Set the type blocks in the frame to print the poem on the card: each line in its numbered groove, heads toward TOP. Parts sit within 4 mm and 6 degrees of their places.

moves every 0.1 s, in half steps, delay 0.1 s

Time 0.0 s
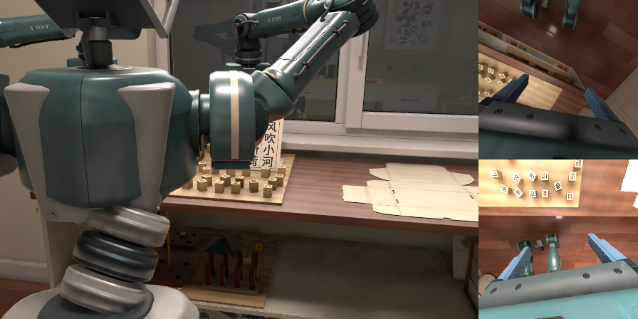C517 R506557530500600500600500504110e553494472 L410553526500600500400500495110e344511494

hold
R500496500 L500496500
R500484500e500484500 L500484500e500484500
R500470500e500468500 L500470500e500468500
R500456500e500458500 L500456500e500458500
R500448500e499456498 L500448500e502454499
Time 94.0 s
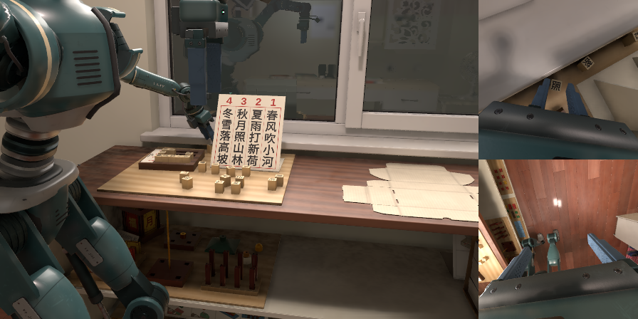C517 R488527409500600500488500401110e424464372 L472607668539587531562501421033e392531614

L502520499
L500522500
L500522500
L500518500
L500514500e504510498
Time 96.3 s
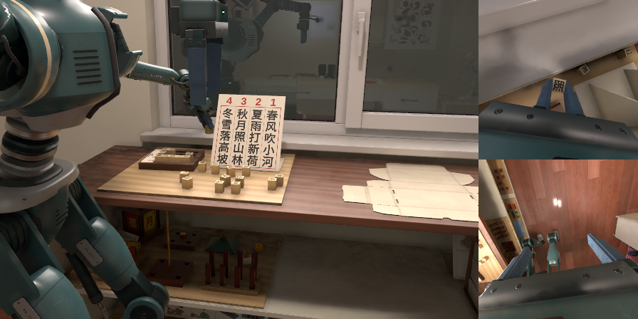C517 R488527409500600500488500401110e424464372 L469590668529587540580501441023e387528613

L434412499500402500500e493490499
L444424477501402502500e511494506
L465436450500404500500e533494514
L488460424500404500500e558492522
L499490410498402501500e571472527
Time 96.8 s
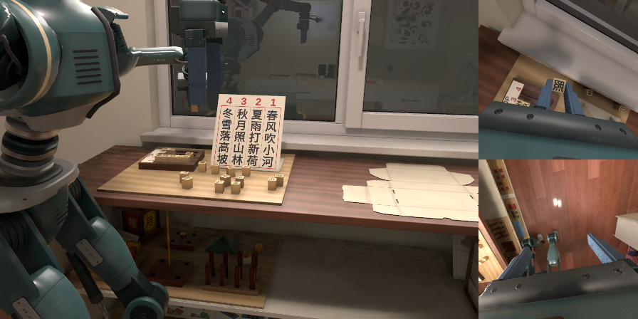C517 R488527409500600500488500401110e424464372 L457571659488587549597500524023e391526615

L487528416498402501500e563454524
L464560429498402501500e544460515
L449582446498400501500e532488508
L450592461498402501500
L462596473499416498500
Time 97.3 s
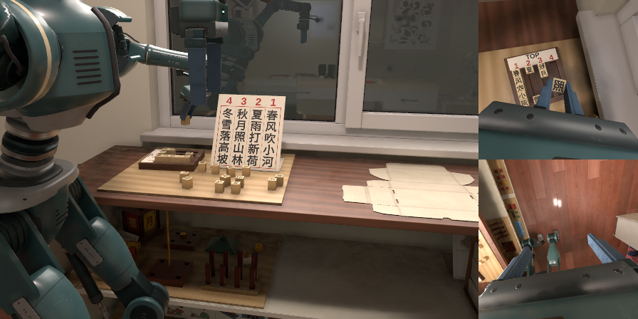C517 R488527409500600500488500401110e424464372 L449586642454586521542500591023e402519619

L476592480499436498500
L489568490500464500500
L496542495
L499518498
L500504500499500498500
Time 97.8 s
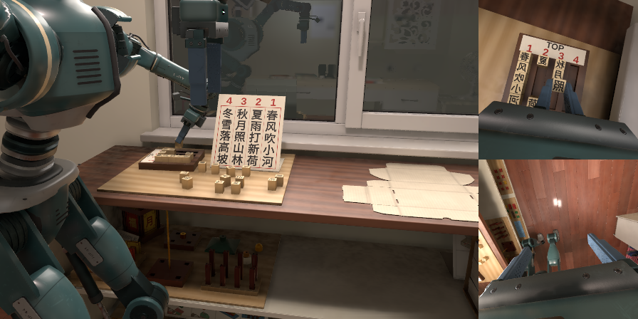C517 R488527409500600500488500401110e424464372 L445602640450586507513500599023e408519620

L500500500
hold
hold
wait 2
L499506498
L498514496
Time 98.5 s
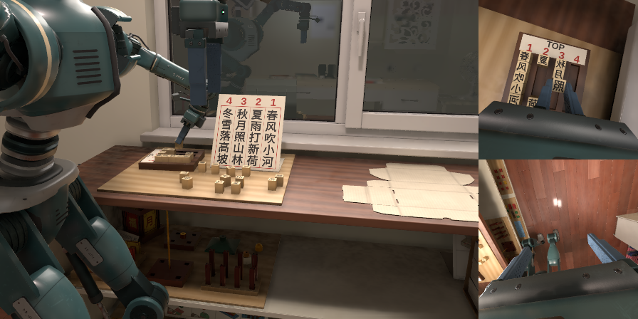C517 R488527409500600500488500401110e424464372 L445602639450587506513500599023e408519620

L499520498e514488502
L500522500
L500520500
L499518498
L499518498e516490502
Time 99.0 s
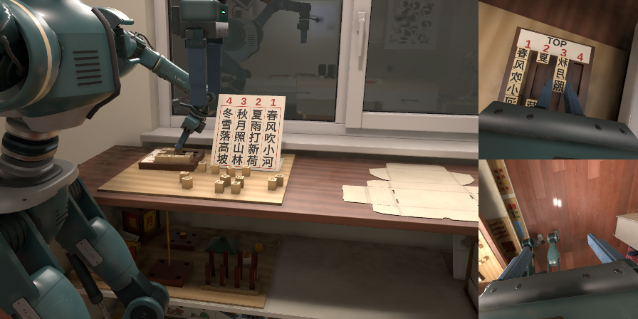C517 R488527409500600500488500401110e424464372 L445607639450587506513500599023e411517620

L498516501
L497516499
L497518499
hold
hold
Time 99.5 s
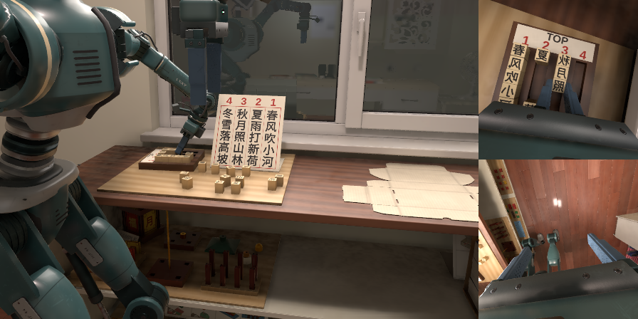C517 R488527409500600500488500401110e424464372 L444611639450587507513500599023e415516620

hold
L499500498500500500510
L499500498500500500507
hold
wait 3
L501484502
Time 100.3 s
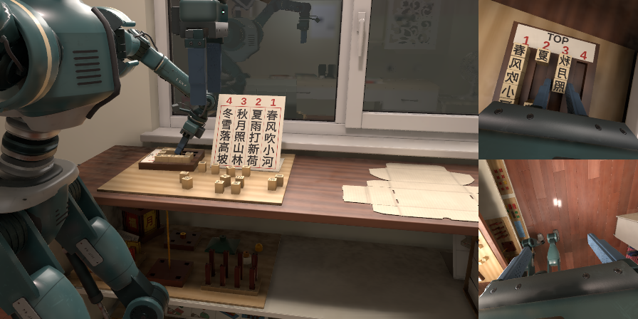C517 R488527409500600500488500401110e424464372 L444611639450587507513500599030e415516620

L502468499500502500500
L502460484499512503500
L502462471500528504503
L507472462500556511500
L509484457500580515500
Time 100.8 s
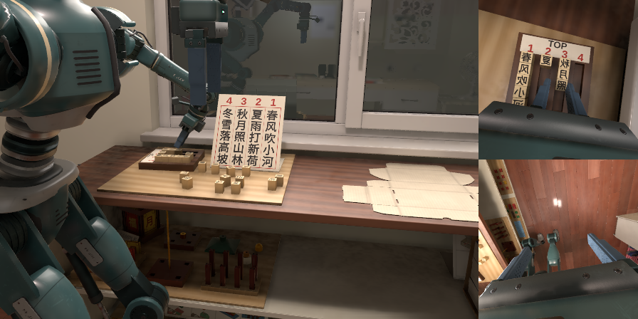C517 R488527409500600500488500401110e424464372 L445604636450586511522500597033e410516620

L513494455497594517500
L511498456494596516500
L513498457490594517500
L514500454488592518500e502496499
L515502451486592517500e498498501
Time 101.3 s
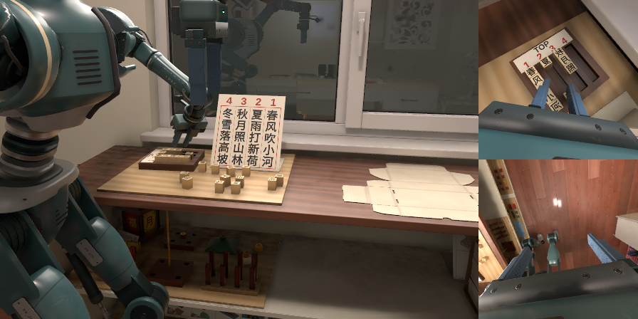C517 R488527409500600500488500401110e424464372 L448601623465580548590514542033e411513620

L516502449482592519500e489494500
L516500447480592520500e484492498
L516502447479592521500
L515504445474592520500
L515504441472590521500
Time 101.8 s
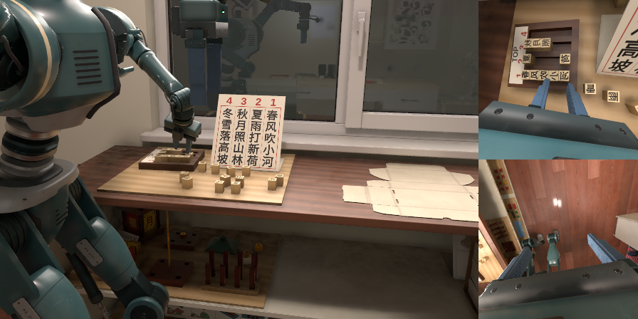C517 R488527409500600500488500401110e424464372 L452601611492585552589529466033e409511620

L512504440470588522500
L512504438467588524500e475484498
L507504438464588523500e479486496
L506508436461586522500e495492498
L505518434463578521500
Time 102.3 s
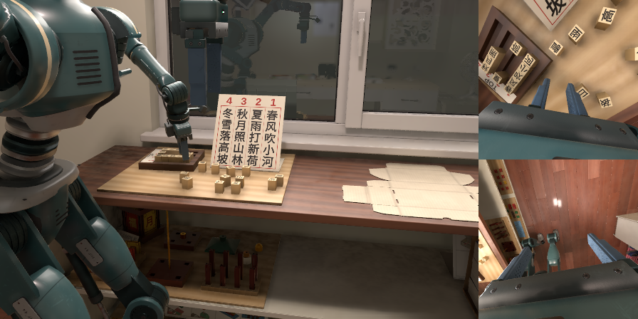C517 R488527409500600500488500401110e424464372 L456603593506598521520519404033e403507619

L507526438469564518500
L504526459481538511500
L501522482491516504500
L498512496
L500504500
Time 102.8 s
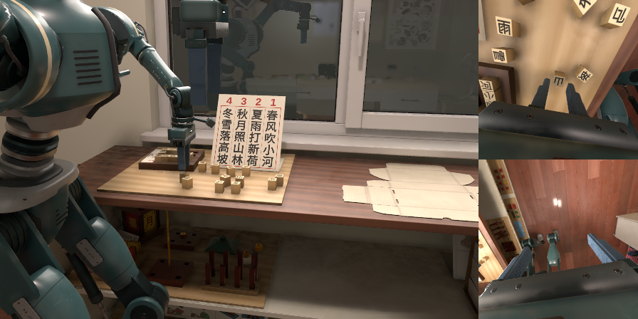C517 R488527409500600500488500401110e424464372 L457609582499600500480500402033e411509620

hold
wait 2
L501508502
L499518503
L498528501500498500500
L499530498
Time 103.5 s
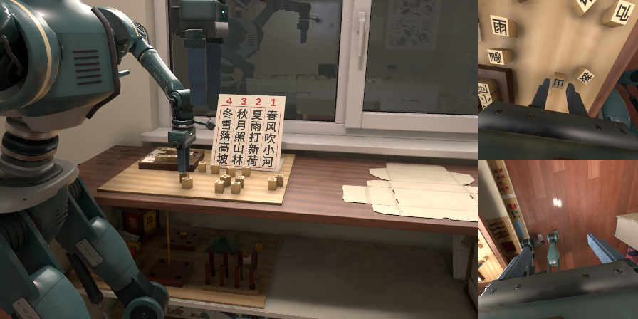C517 R488527409500600500488500401110e424464372 L457611582499600500480500402033e412509620

L500526500
L500516500
L500508500
hold
L500500500
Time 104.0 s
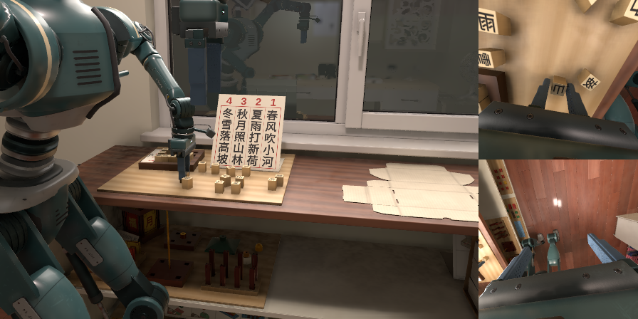C517 R488527409500600500488500401110e424464372 L457616582499600500481500402033e416511620

L500500500500500500467
hold
hold
hold
hold
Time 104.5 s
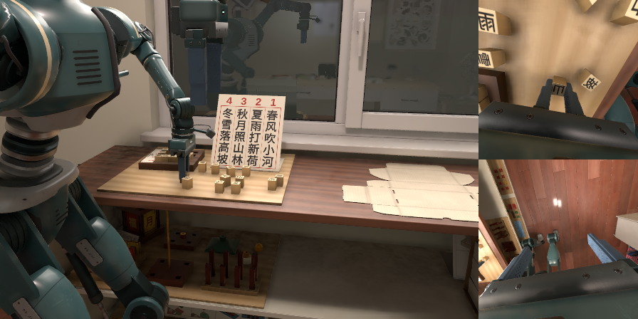C517 R488527409500600500488500401110e424464372 L457616582499600500481500402023e416511620

hold
L500484500
L500464500
L499440503
L499428512e440478494
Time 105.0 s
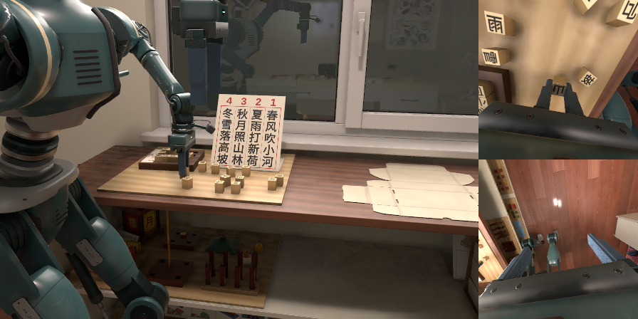C517 R488527409500600500488500401110e424464372 L457609582499600500481500402023e411508620

L496436541e427480489
L493456573500498500500
L491478596
L490492605503496501500
L490498610e469492490
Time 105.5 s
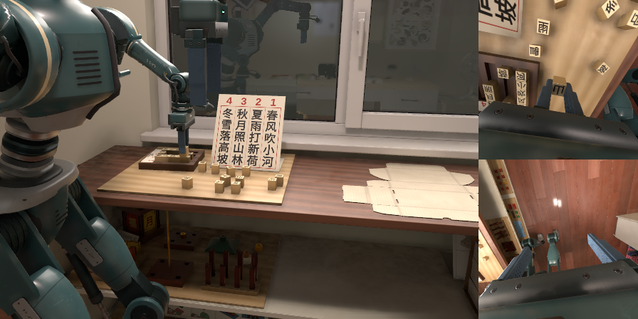C517 R488527409500600500488500401110e424465372 L455599602499600500483500401023e395502617

L491500612502496499500
L490502610500496500500
L490502610500496500500
L491508603e503510503
L492516589502498499500e509514505
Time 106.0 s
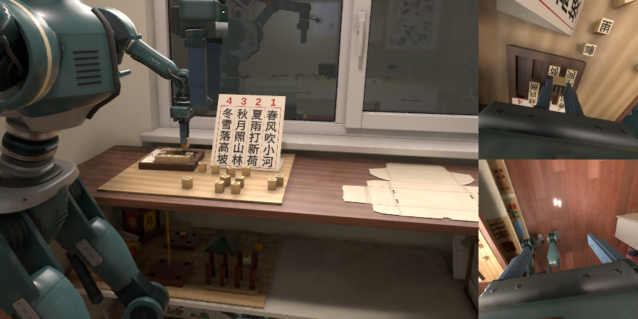C517 R488527409500600500488500401110e424464372 L452599631499600500487500401023e392502616

L495522557e511516506
L497522528e513510505
hold
L498504501
hold
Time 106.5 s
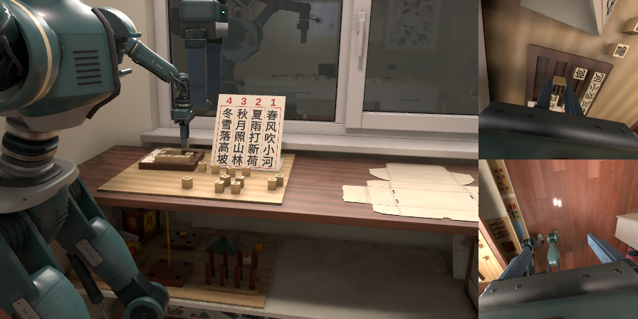C517 R488527409500600500488500401110e424464372 L451603639499600501487501401023e394504617

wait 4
L500508500
L500516500499500498500
L500522500
L498524501
L498522501
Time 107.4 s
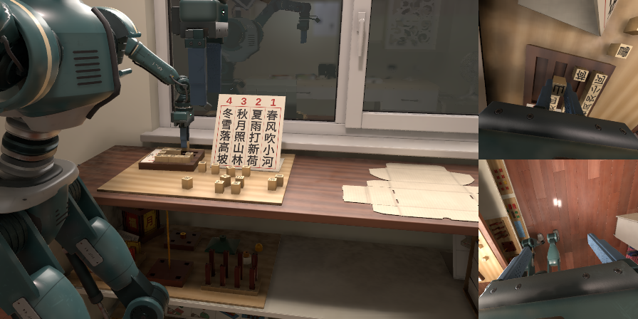C517 R488527409500600500488500401110e424464372 L451606639500600500487500401023e395505617

L500520500
L500518500
L498518501
L497516499
L497512499
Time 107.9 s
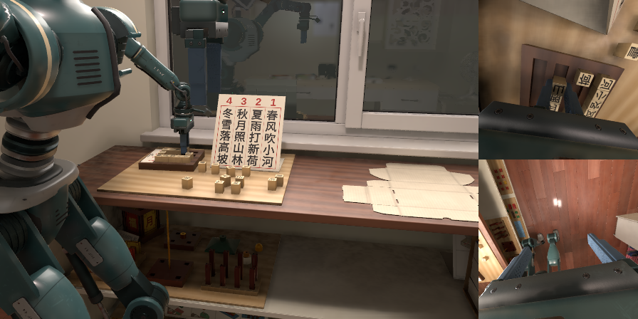C517 R488527409500600500488500401110e424464372 L450612639500600501487501401023e398506618

L498508501
hold
L500502500
hold
L500502500500500500510
L500502500500500500507
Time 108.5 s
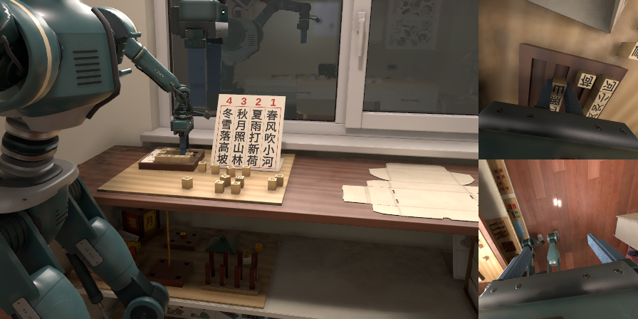C517 R488527409500600500488500401110e424464372 L450613639500600501487501401023e399507618

hold
hold
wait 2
L500484500
L499468498e478494495
L501458493500502500500e473492493
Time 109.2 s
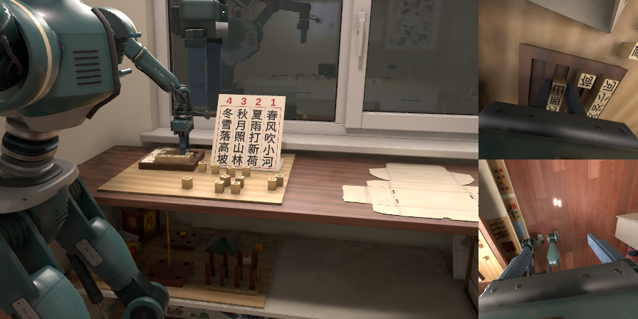C517 R488527409500600500488500401110e424464372 L450611639500600501487500401030e397506618

L512456482500508500500e480490494
L525466458501528502500e495494498
L540478434500552504503
L546490422500574504500
L544498423500588504500
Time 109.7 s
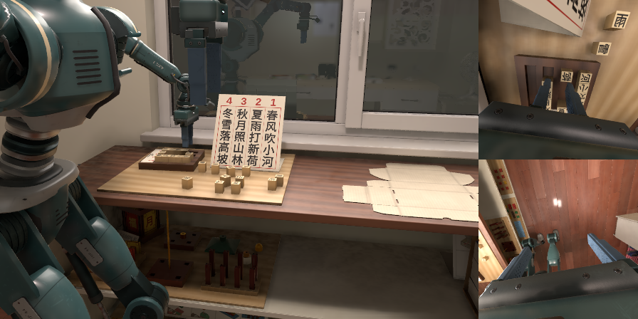C517 R488527409500600500488500401110e424464372 L457602628498600501461500408033e398505618

L542502427498594505500
L542500427496596506500e543518509
L542500427496596506500
L542500428496596506500
L542500428494594507500
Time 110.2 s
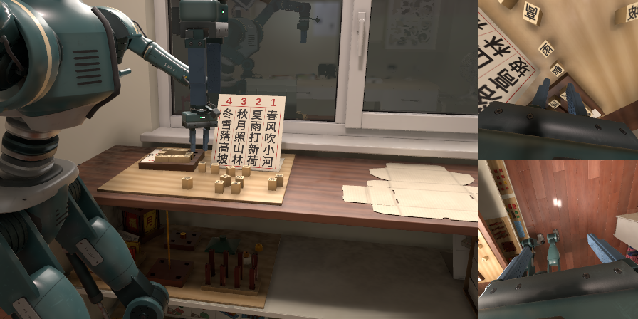C517 R488527409500600500488500401110e424464372 L468603608494600502404495471033e411508620

L542500427492594506500
L542500427492594506500
L542500427492594506500
L542500428490594507500
L542500428490596507500
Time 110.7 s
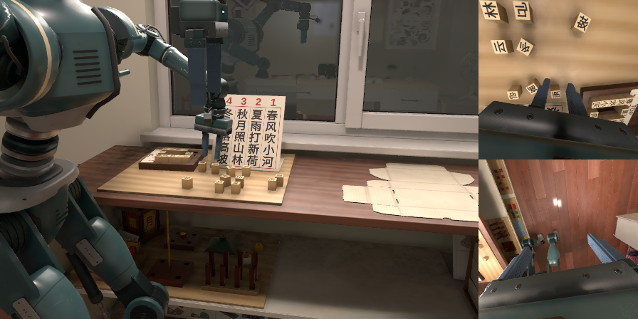C517 R488527409500600500488500401110e424464372 L479602591490599502413490548033e425513620

L542500428490596507500
L542500427488594508500e579522476
L543502426488594508500
L545504425487590506500
L541516429489568505500
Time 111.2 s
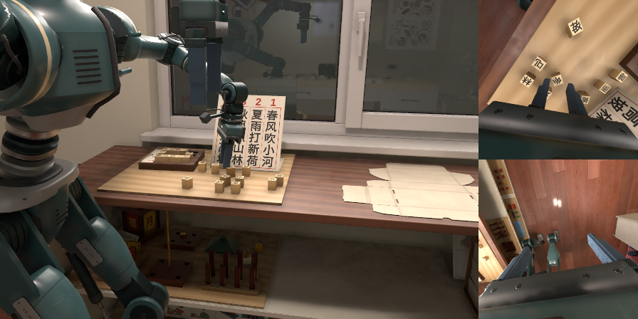C517 R488527409500600500488500401110e424464372 L491603569485599503491495599033e449521612

L536526438493544503500
L522526462496522502500
L509520485498508501500
L500512500
hold
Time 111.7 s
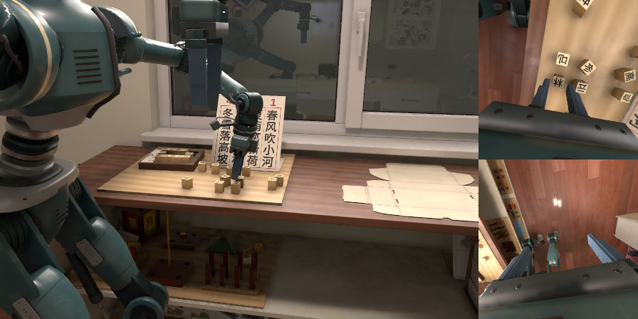C517 R488527409500600500488500401110e424464372 L498608559483598503519500598033e458525606

hold
hold
hold
L500508500
L501518502
L500528500
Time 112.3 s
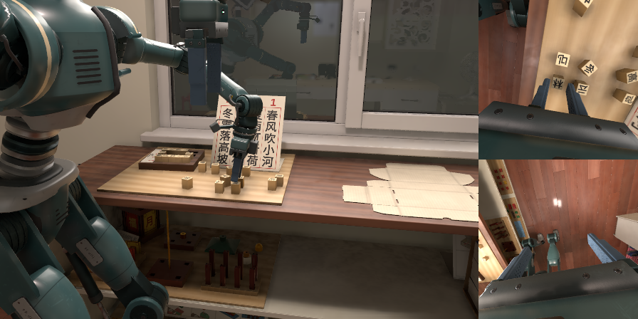C517 R488527409500600500488500401110e424464372 L498610559483599503519500598033e458526606

L500532500
L498526501
L501516502
L500508500
hold
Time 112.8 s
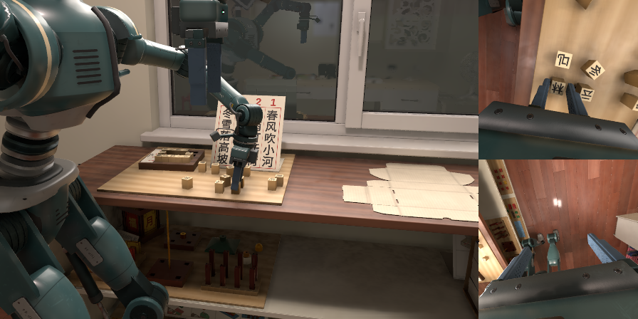C517 R488527409500600500488500401110e424464372 L498616559483599503519500598033e459528605

hold
L500500500500500500467
hold
hold
hold
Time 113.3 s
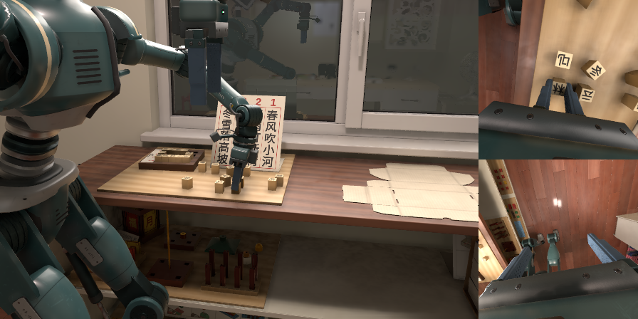C517 R488527409500600500488500401110e424464372 L498616559483599503519500598023e459529605

hold
hold
L500484500
L500466500
L499444503500498500500
L495430509500494500500
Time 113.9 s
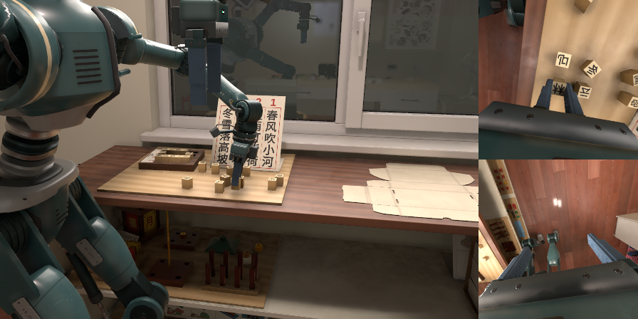C517 R488527409500600500488500401110e424464372 L498609559483599503519500598023e458526606

L483436532500476500500
L470452555500454500500
L462474567501430502500
L461490570501414502500
L463498569501408502500
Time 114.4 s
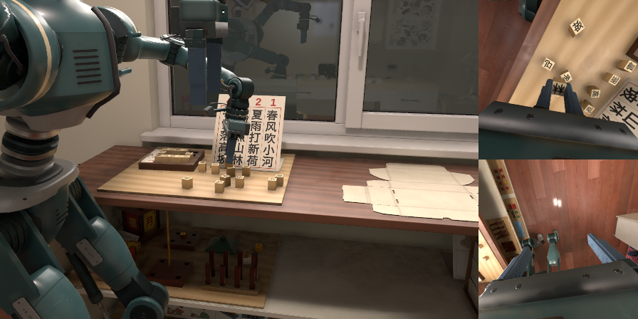C517 R488527409500600500488500401110e424464372 L491598571483599496479500598023e445520614

L463500569501406502500
L465500568500404500500
L465500568500404500500
L464500571500406500500e419476510
L465500573500406500500e425482503
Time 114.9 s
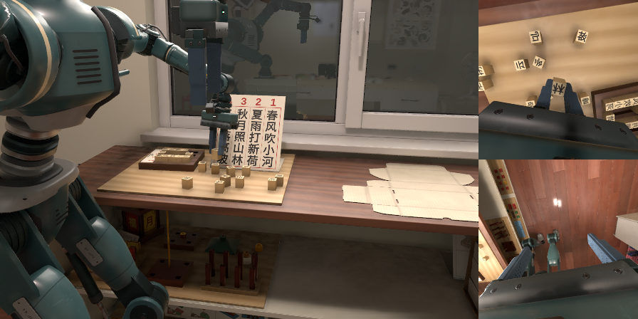C517 R488527409500600500488500401110e424464372 L481598589492599485411500546023e424512620

L467500572500406500500e429482499
L467500572501406502500e437478496
L465502573501406502500e438478493
L466500575503404501500e443480490
L466500575502404499500e447482489
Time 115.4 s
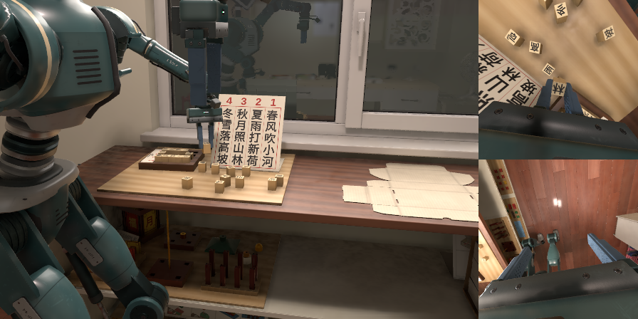C517 R488527409500600500488500401110e424464372 L471598611507599485412500453023e402506619

L464500575500406500500e453484488
L465500577500406500500e462484489
L463502578501408502500e469484490
L463508578500424500500e477494493
L463516574502446499500
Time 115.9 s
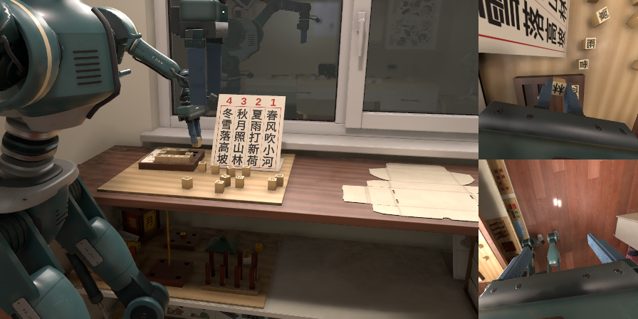C517 R488527409500600500488500401110e424464372 L462599629515599495469500405023e394502616

L476522548502472499500
L488522523501490502500
hold
hold
L500500500
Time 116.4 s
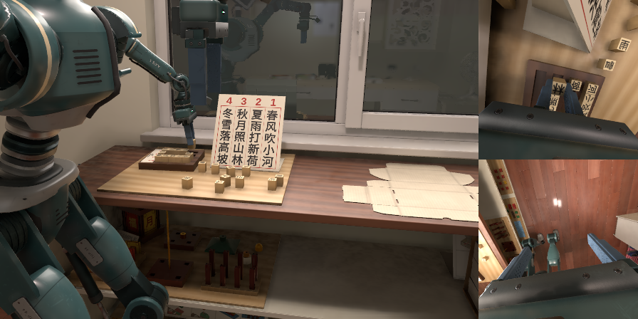C517 R488527409500600500488500401110e424464372 L457603638516599498487501401023e393503616

hold
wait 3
L500504500499500498500
L500508500
L500508500
L500510500502500499500
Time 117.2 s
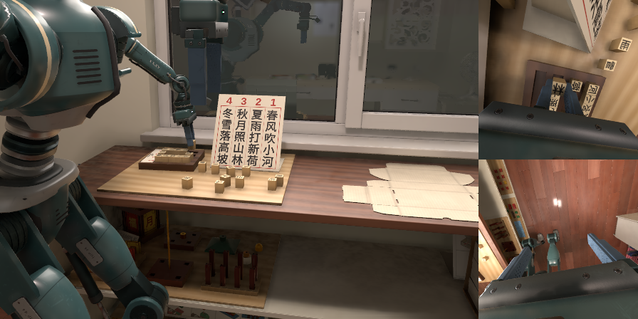C517 R488527409500600500488500401110e424464372 L457604638517599498487500401023e393503616

L500514500
L500518500
L498522501
L500522500
L500520500
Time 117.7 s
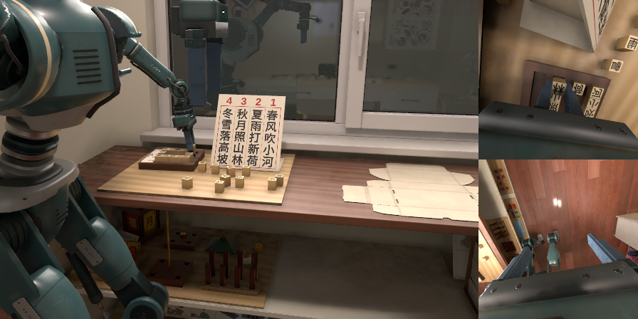C517 R488527409500600500488500401110e424464372 L457609638517599499487501401023e396505617

L500518500
L500516500
L500514500
L500508500
hold
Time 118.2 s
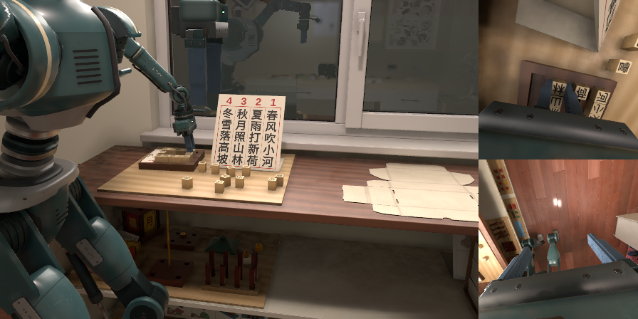C517 R488527409500600500488500401110e424464372 L457613638517599499487501401023e398506618

hold
L500502500500500500510
L500502500500500500507
hold
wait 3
L500482500
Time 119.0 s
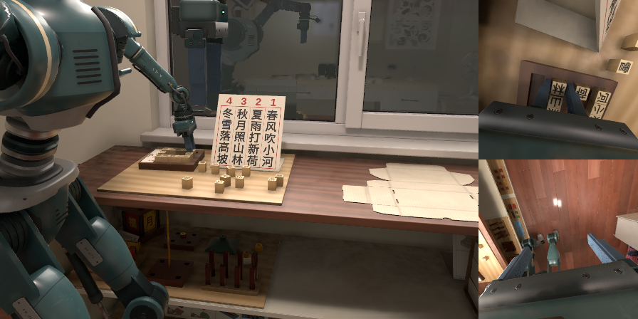C517 R488527409500600500488500401110e424464372 L457613638517599499487501401030e398506618

L499466498
L504456489e474488492
L513456475501504502500e481488493
L528468446502512504500e499488498
L540482418502522505503e522496505
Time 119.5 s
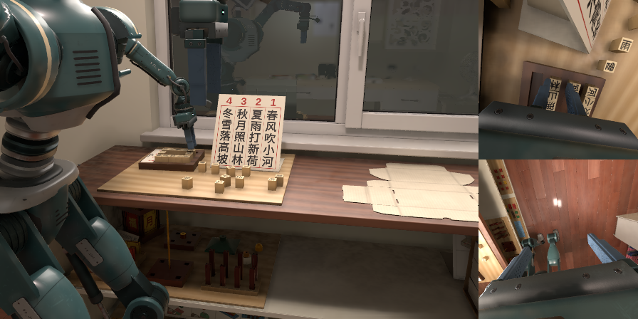C517 R488527409500600500488500401110e424464372 L459604634516599499485502401030e394502617

L549494404503528507500e540504511
L550500401503530507500e551510512
L549502399503532507500e556518512
L549500399503532507500e564524511
L550498401504532509500e574530508
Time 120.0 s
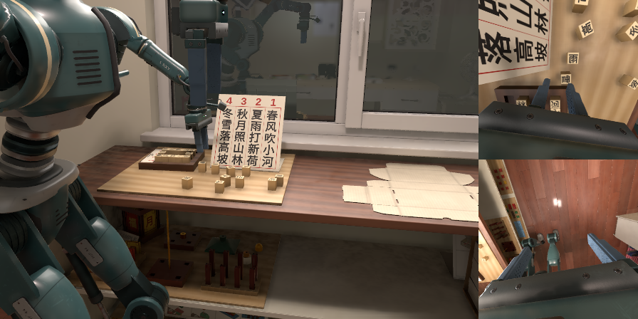C517 R488527409500600500488500401110e424464372 L472603609510600499459503409033e408506620

L550502401504532509500e579536506
L549502399502532510500
L548504402501532508500
L544514412501526506500
L537526426501516506500
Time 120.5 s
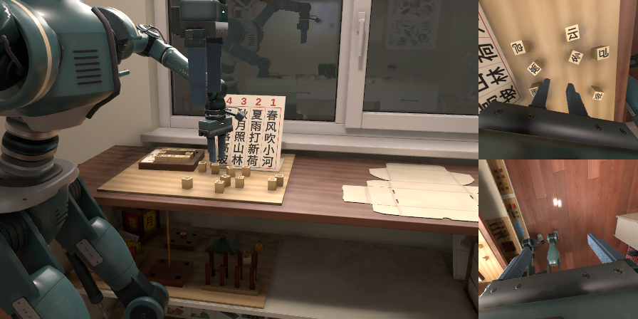C517 R488527409500600500488500401110e424464372 L484603585502600500437501423033e426514620

L522528455500508504500
L508524483
L501514497
hold
hold
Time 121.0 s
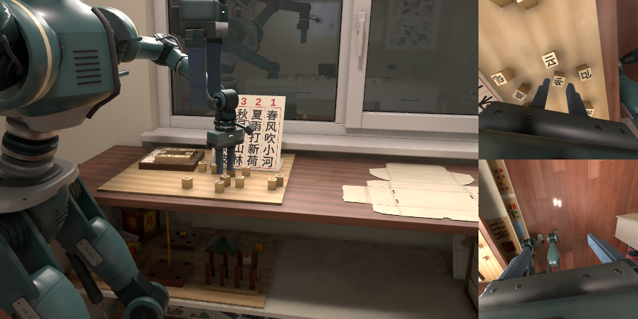C517 R488527409500600500488500401110e424464372 L489609574499600500430499428033e438520616

hold
hold
L500508500
L500518500499500498500
L500528500
L500530500
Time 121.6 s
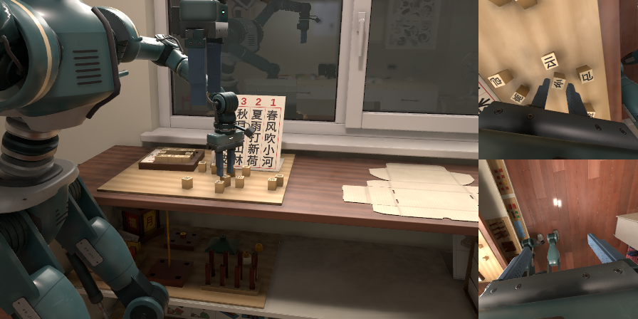C517 R488527409500600500488500401110e424464372 L489612574500600500431500428033e439521616

L499526498
L502516499
hold
L500502500
L500500500500500500467
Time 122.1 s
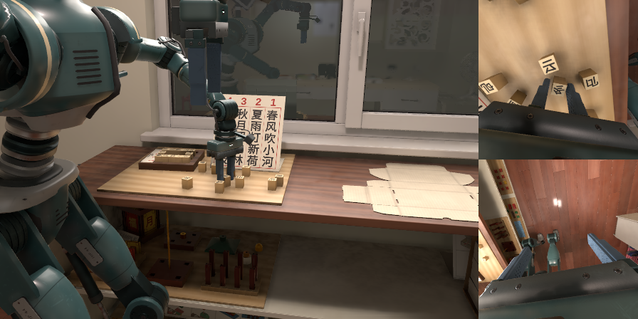C517 R488527409500600500488500401110e424464372 L490616574500600500431500428033e441522615

hold
hold
hold
hold
hold
L500484500
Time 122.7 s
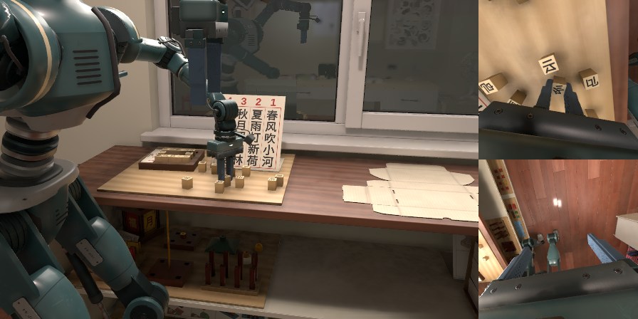C517 R488527409500600500488500401110e424464372 L490616574499600500431500428023e441522615

L498464501
L497440503
L492426510
L474436536500494500500
L456458564501488502500
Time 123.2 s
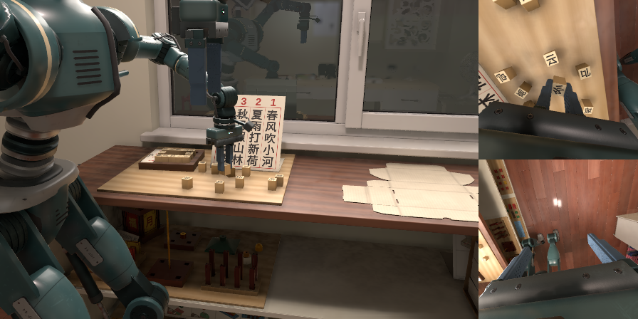C517 R488527409500600500488500401110e424464372 L489605575500600500431500428023e436518617

L443480583501482502500
L437492590500478500500e407466509
L433500591500476500500e406466501
L435500590500476500500
L433500591501476502500
